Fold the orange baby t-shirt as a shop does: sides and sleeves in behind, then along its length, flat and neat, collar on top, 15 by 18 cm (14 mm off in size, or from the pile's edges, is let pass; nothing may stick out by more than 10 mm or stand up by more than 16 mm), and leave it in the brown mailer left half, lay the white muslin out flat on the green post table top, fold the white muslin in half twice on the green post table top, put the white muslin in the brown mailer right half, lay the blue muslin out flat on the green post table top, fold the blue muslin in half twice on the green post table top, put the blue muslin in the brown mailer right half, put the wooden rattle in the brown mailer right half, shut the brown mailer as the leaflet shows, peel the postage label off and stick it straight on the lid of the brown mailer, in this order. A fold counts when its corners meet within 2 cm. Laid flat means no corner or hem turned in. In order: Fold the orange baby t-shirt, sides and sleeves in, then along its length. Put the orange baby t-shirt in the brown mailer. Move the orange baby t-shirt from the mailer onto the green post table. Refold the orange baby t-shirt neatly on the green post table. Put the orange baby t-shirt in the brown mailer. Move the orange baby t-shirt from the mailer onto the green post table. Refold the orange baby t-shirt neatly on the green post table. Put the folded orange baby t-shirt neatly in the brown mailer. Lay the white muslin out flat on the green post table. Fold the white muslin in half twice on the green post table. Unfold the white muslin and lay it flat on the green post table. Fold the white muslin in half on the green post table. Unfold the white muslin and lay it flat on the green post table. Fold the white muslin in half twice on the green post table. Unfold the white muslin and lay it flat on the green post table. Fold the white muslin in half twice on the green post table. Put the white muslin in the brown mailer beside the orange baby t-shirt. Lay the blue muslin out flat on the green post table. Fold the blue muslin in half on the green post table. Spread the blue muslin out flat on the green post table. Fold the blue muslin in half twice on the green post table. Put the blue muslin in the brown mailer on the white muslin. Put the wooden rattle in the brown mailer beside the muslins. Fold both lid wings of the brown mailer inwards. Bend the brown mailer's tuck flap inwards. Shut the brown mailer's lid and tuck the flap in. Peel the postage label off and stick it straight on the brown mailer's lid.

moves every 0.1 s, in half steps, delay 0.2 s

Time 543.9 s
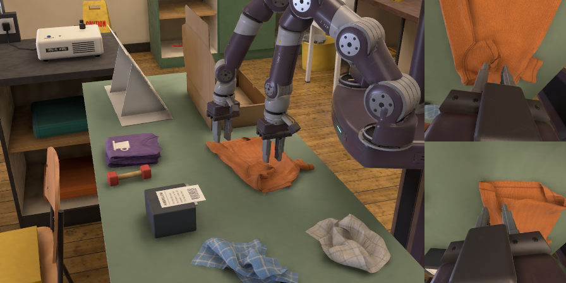C528 R509697623495600498585506552030e550581627 L546696590496600498594505534030e565574577

R502498498 L502498500500498500500
R501498496500494498500 L499498494500494500500
R499496494502488498504 L494496491500486500504
R496496491502484500500 L490496488500480500500
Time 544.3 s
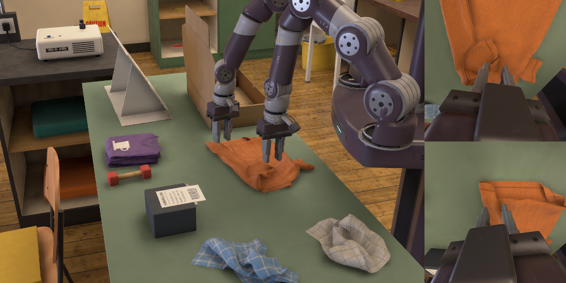C528 R509697623495600497584505553030e550582626 L545696590496600498593505536030e565573577

R498496488500480500503 L487494484502474500503
R497494486500478500500 L484494483502470500500
R497494486502476500503 L484494481502466500503
R497494486502474498500 L484492479500466500500
